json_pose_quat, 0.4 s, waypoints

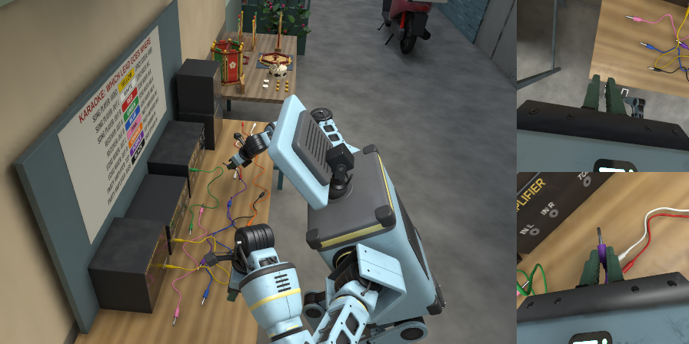R 531 -481 864, 53 -30 -79, -50 -87 -1, 13. L 405 326 1058, 24 0 -97, 0 -100 0, 12. Base. Camera 312 960 1934, 5 -80 -60, -99 -10 4
{"right": {"position": [0.531, -0.481, 0.864], "rotation": [0.082, 0.913, -0.246, 0.314], "gripper": 0.013}, "left": {"position": [0.405, 0.326, 1.058], "rotation": [0.000, -0.993, -0.002, -0.118], "gripper": 0.012}, "base": [0.000, 0.000, 0.000]}

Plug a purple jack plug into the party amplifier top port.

{"right": {"position": [0.563, -0.526, 0.868], "rotation": [0.025, 0.943, -0.083, 0.322], "gripper": 0.000}, "left": {"position": [0.406, 0.326, 1.058]}}
